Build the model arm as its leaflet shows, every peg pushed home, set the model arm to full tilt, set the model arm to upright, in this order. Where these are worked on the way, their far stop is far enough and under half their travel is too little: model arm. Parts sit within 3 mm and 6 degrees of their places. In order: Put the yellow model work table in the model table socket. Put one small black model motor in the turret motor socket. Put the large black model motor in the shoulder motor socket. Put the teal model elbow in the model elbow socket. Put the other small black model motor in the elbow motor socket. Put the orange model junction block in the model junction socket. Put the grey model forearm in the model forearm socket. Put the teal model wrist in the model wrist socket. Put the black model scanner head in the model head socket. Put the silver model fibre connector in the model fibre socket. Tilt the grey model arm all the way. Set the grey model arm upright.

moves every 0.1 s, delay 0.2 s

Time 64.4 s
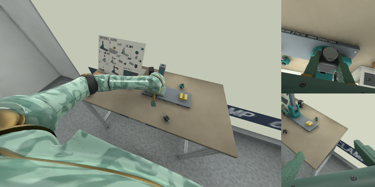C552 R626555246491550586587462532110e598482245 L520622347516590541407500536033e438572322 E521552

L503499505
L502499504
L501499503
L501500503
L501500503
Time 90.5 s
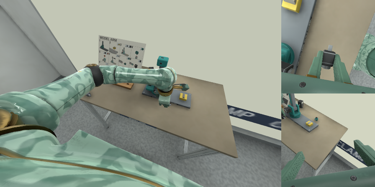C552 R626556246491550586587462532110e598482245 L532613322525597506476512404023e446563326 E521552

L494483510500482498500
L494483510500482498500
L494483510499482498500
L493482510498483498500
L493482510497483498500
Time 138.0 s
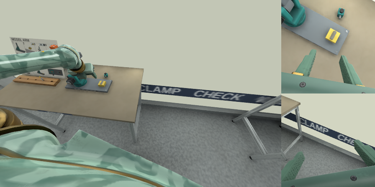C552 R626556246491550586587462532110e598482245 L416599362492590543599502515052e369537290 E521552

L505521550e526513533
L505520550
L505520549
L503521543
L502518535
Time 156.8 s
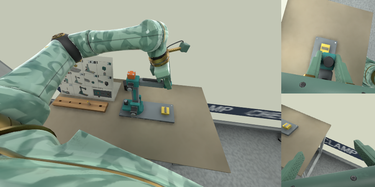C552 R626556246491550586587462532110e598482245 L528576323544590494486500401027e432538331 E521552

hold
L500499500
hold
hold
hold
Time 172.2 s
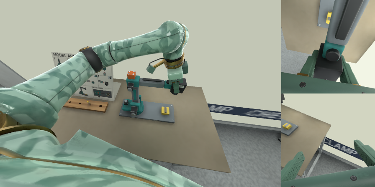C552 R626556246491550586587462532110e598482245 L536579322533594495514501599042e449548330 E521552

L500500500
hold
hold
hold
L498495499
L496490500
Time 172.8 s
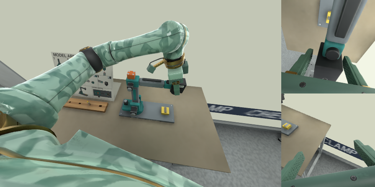C552 R626556246491550586587462532110e598482245 L537579322533594494515501599066e449548330 E521552

L493482501
L491475501
L488472501500499500500
L484471500500498500500
L473473497500494501500
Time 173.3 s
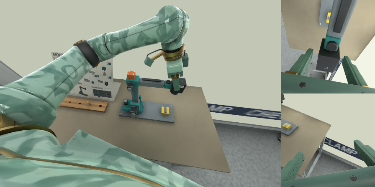C552 R626556246491550586587462532110e598482245 L533570322534594494515501599066e447542331 E521552

L461476494500489502500
L452482492501485503500
L450487492502483503495
L452490495502482503500
L455492498503481503494
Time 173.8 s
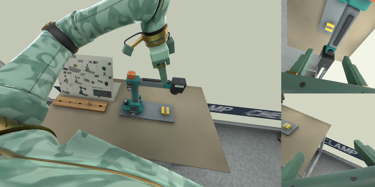C552 R626556246490550586587462532110e598482245 L515557320532595502496499600066e432530331 E521552

L458491504504481502500
L459488510504481502494
L458489518504481502500
L456491524504481502495
L453496528503482502500
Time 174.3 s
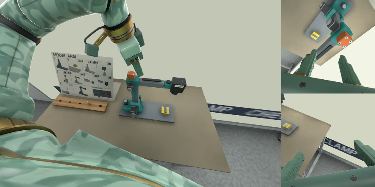C552 R626556246490550586587462532110e598482245 L491551322525595519462491592049e410520325 E521552

L452501528502484502495
L451508527501485502500
L451515526500485502500
L452522523500485501500
L454527519499486500500
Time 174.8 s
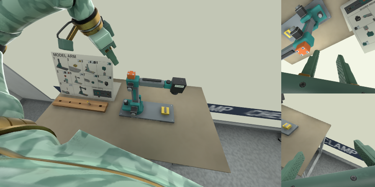C552 R626556246490550586587462532110e598482245 L465552337515594529436487576039e390522314 E521552

L456531515499486500500
L458534512499486499500
L459537507498485497500
L461538504498484496500
L462537504499483496500
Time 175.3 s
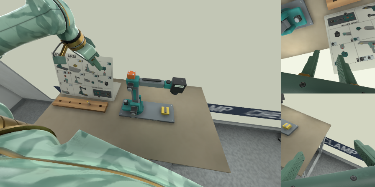C552 R626556246491550586587462532110e598482245 L441569346509595530418490556039e375531298 E521552

L464535505499483495500
L464533510500482495500
L466530516501482496500
L469526520502486497500
L474521520502490498500
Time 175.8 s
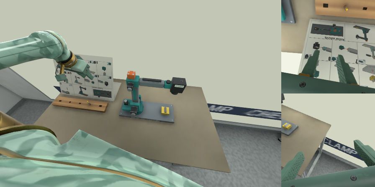C552 R626556246491550586587462532110e598482245 L420588350507595531404498526039e366533282 E521552

L483513515
L491506509501498500500
L496503503
hold
hold
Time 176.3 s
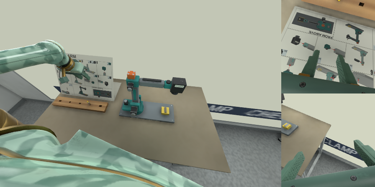C552 R626556246491550586587462532110e598482245 L410597358505594533401500514039e365534281 E521552

L500499500
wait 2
B497499500
B486497500
B472494499
B460491499
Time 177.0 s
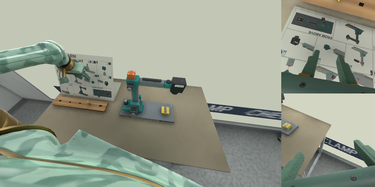C553 R626556246491551586587462532110e598482245 L410597358505594533401500514039e365534281 E521552

B451488499
B445487498
B444487498
B448487499
B455489499
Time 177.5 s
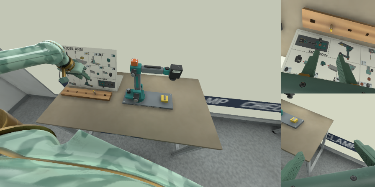C552 R626556246491550586587462532110e598482248 L410597358505594533401500514039e366534284 E521552

B467492499
B481495499
hold
hold
hold
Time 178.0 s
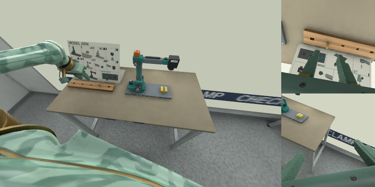C552 R626556246491550586587462532110e598482246 L410597358505594534401500514039e366534282 E521552

hold
hold
hold
hold
L500502503
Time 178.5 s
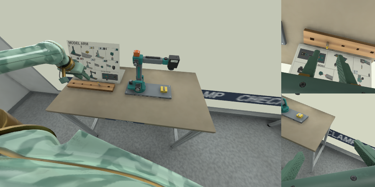C552 R626556246491550586587462532110e598482245 L410597358505594534401500514039e365534281 E521552

L501504507
L501509516501500501500
L502515525501499502500
L503522532501499501500
L503526535
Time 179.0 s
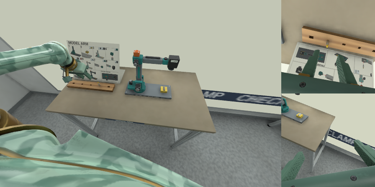C552 R626556246491550586587462532110e598482245 L410600363504594534401499514039e367535284 E521552

L503527529
L503525521500500499500
L502518512
L501511505500500499500
L500505501
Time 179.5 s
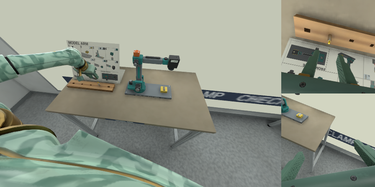C552 R626556246491550586587462532110e598482245 L412614378504594533401499513039e375540298 E521552

hold
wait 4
L500499499
hold
hold
hold
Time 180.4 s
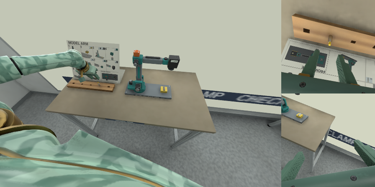C552 R626556246491550586587462532110e598482245 L412616378504594534401500513039e376541300 E521552

L500504500
L500511499
L500522499
L501529500
L501530501500501500500
L500525502
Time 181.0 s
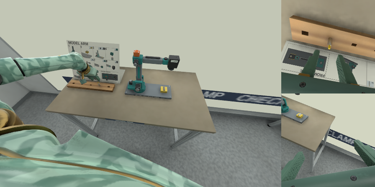C552 R626556246491550586587462532110e598482245 L412621378504594534401500513039e377543301 E521552

L500518503
L500513502
L500509501
L500506501
hold
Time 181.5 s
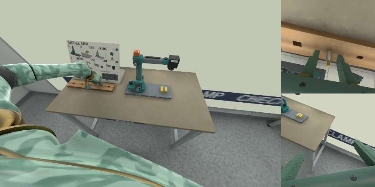C552 R626556246491550586587462532110e598482245 L412634379505594533401500514039e380548304 E521552

hold
hold
L500499500500500500496
hold
L500500500500500500496
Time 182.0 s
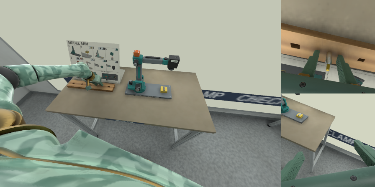C552 R626556246491550586587462532110e598482245 L412636380505594533401500514038e381548304 E521552

hold
L500499499500500500496
hold
L500499500500500500496
hold
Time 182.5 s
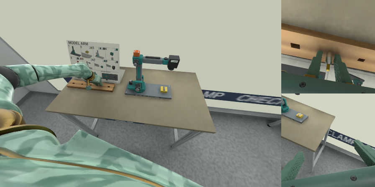C552 R626556246491550586587462532110e598482245 L413636379505594533401500514027e381548304 E521552

L500500500501500500496
hold
L499500499500500500496
hold
L500499500500500500496
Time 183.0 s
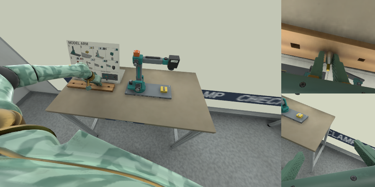C552 R626556246491550586587462532110e598482245 L413636380505594534401500514015e381548304 E521552

L500499500
L500500500500500500497
hold
L500499500500500500497
hold
L500499500500500500497
L500500499
hold
L500498499
L500495500
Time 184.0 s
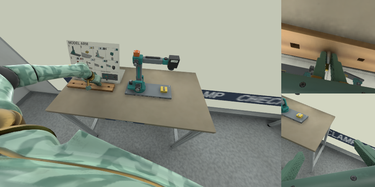C552 R626556246491550586587462532110e598482245 L412636380504594534401500514012e381548304 E521552

L501489500
L501483499
L505476496
L511469491
L519463486
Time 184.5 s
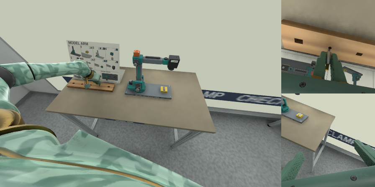C552 R626556246491550586587462532110e598482245 L413630379504594534401500514012e380547303 E521552

L527462480501500501500
L532464476
L535466475501499501500e499491500
L537468474501499501500e502492504
L538470473501500500500e505494507
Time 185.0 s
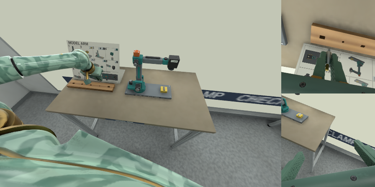C552 R626556246491550586587462532110e598482245 L426610370503593536401499513012e376541299 E521552

L539471473501500500500
L539471473501501499500
L540471475501501498500
L543471477500501497500
L545472480499501497500
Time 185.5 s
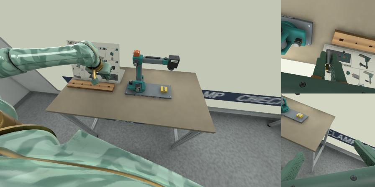C552 R626556246491550586587462532110e598482245 L447594356504592539401499513012e378538303 E521552

L546473482499502497500
L547473484499502496500
L547473487498501496500e536482526
L548474491498501497500
L549476495
